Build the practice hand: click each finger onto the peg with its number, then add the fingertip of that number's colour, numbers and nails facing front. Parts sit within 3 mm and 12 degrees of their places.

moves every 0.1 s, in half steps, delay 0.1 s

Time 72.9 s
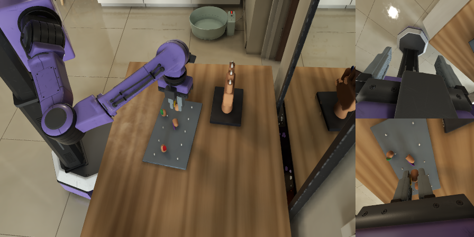C554 R491686406499600500593501464018e422645365 L444630529500600500541500409094e370576569

R594418558502488498500
R597420560502488498500
R599422561502488500500
R601426563502488498500
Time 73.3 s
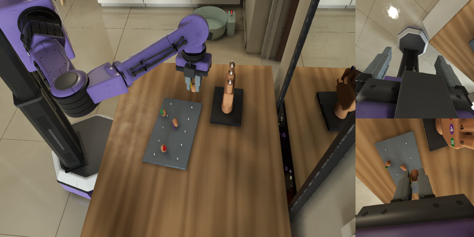C554 R505673415499600499595501470018e435622374 L444630529500600500541500409094e370576569

R603430565502488498500
R606436566502488498500
R601448565502488498500
R595462562500486498500
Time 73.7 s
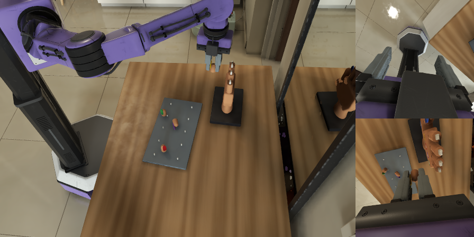C554 R521662424499600500597501476018e446610392 L444630529500600500541500409094e370576569

R575486549500488498500
R554506534500490498500
R531514519
hold
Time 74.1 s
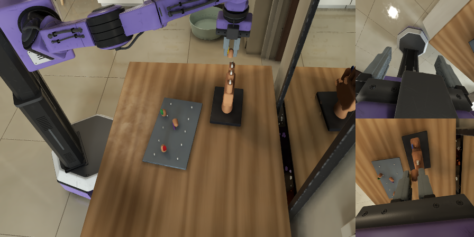C554 R532659432500600499598500482018e453609405 L444630529500600500541500409094e370576569

hold
hold
hold
R500516500
